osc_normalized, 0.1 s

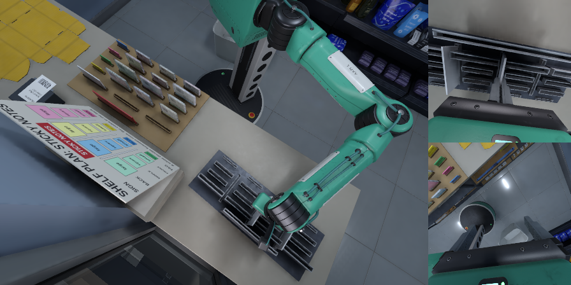R 378 -439 340, 0 0 -100, 0 -100 0, 110. L 409 705 96, 0 0 -100, 34 -94 0, 3. Base. Camera 591 595 795, -23 -24 -94, -86 51 8

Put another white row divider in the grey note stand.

[0.000, 0.000, 0.000, 0.000, 0.000, 0.000, -1.00, -0.002, 0.001, -0.017, 0.000, 0.000, 0.000, 1.00, 0.000, 0.000, 0.000]
